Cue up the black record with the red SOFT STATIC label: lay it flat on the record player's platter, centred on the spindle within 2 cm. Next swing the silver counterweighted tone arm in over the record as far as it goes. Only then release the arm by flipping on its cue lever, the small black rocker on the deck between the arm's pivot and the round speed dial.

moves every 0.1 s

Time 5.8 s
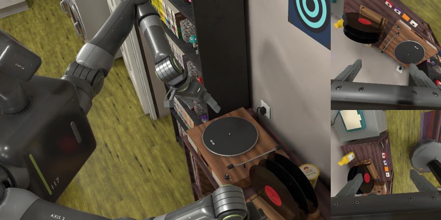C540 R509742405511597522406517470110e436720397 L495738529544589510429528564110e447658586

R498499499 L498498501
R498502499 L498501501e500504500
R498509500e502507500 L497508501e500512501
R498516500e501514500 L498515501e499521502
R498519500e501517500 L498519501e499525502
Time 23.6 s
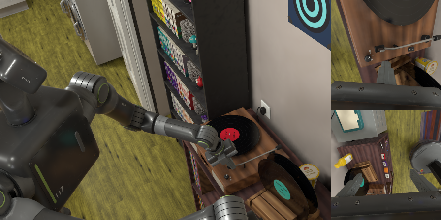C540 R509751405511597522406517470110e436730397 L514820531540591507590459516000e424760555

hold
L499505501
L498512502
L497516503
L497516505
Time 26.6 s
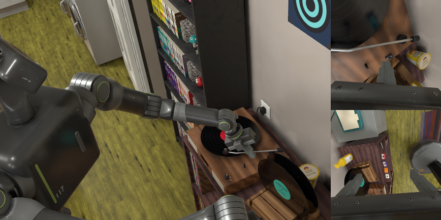C540 R509751405511597522406517470110e436730397 L538822544544589489587455479000e441751559

L541503491500506499500
L527512494
L511519497
L501517499
L498509500
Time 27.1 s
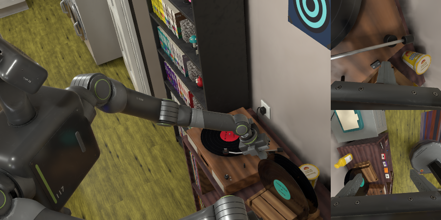C540 R509751405511597522406517470110e436730397 L548830542544589487586454476000e456751546

L498503501
L498500500
hold
hold
hold
hold
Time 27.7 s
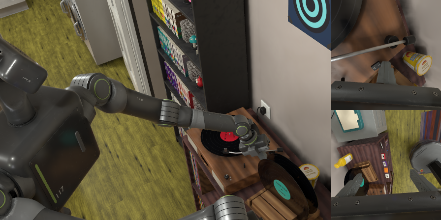C540 R509751405511597522406517470110e436730397 L548831542544589488586454476000e457751545

L497497499
hold
hold
L498498500
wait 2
L498501500
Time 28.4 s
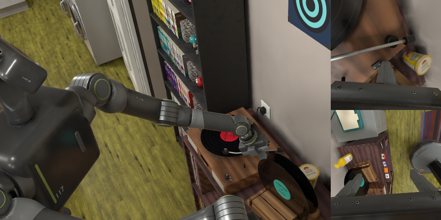C540 R509751405511597522406517470110e436730397 L548831542544589488586454476000e457751545

L498504500
L498505498
L498505498
L498507498
L497508498
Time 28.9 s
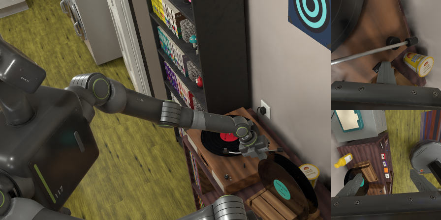C540 R508751405511597522406517470110e436730397 L548833542545589488585454476000e458751543

L496507498
hold
hold
L496505498
L497497498
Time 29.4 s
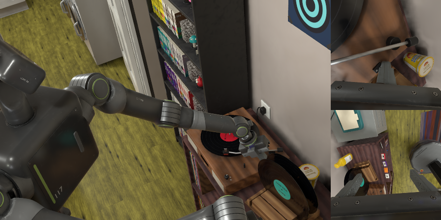C540 R508751405511597522406517470110e436729397 L548833542545589488585454476000e459750543

L495486498
L490470497
L483459497500500500520
L476458497
R497499500 L472461497500500500539
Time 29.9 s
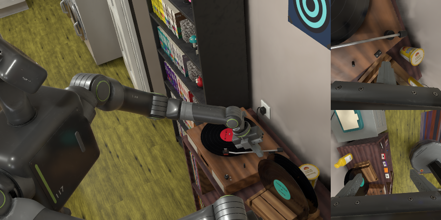C540 R508751405511597522406517470110e436730397 L541816541544589488586454476000e447750556

L470465496
L469467495500501500540
L469469495500501500540
L470471496499500500536
L476478497
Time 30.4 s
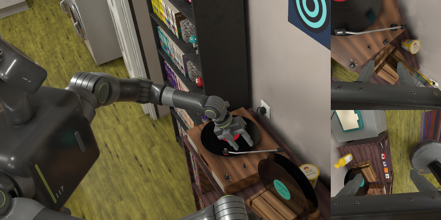C540 R509751405511597522406517470110e436730397 L525799539544589488586454476059e434742573

L484486498
L492494498
L497498499
hold
hold
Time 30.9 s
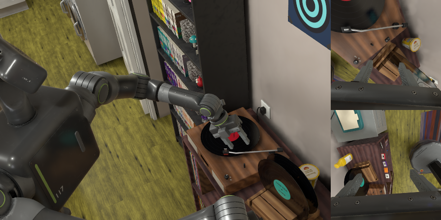C540 R509751405511597522406517470110e436730397 L522797538544589487586454476060e432739576

hold
hold
hold
L499499500
hold
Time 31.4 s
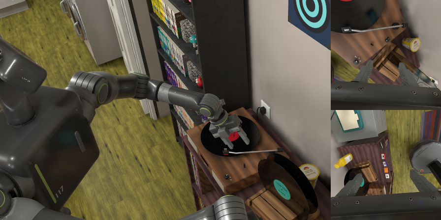C540 R509751405511597522406517470110e436730397 L522797538544589487586454476060e432739576

hold
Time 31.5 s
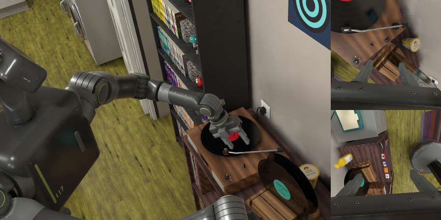C540 R509751405511597522406517470110e436730397 L522797538544589487586454476060e432739576

hold
hold
hold
hold
hold
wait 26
done
